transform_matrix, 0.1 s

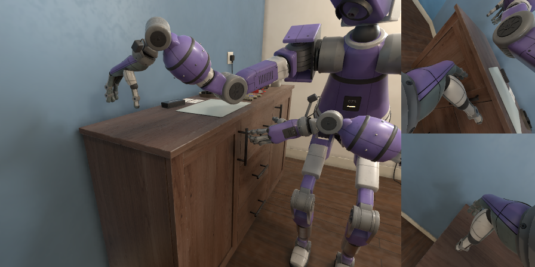R 611 -575 906, 7 -11 -99, 16 -98 12, 84, tips 15 -3 125, 21 96 126, 4 96 125, -13 97 122. L 257 -260 774, -57 -80 -16, -79 49 36, 96, tips 15 12 123, 21 -104 125, 4 -106 125, -13 -107 122. Camera 1053 -4 1033, -79 -52 -33, -55 84 -3
right matrix: 0.984 0.164 0.068 0.611 0.171 -0.979 -0.111 -0.575 0.048 0.120 -0.992 0.906; gripper: 0.084; thumb: 0.015 -0.003 0.125; index: 0.021 0.096 0.126; middle: 0.004 0.096 0.125; ring: -0.013 0.097 0.122
left matrix: 0.209 -0.793 -0.573 0.257 -0.328 0.495 -0.805 -0.260 0.921 0.356 -0.156 0.774; gripper: 0.096; thumb: 0.015 0.012 0.123; index: 0.021 -0.104 0.125; middle: 0.004 -0.106 0.125; ring: -0.013 -0.107 0.122

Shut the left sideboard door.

done
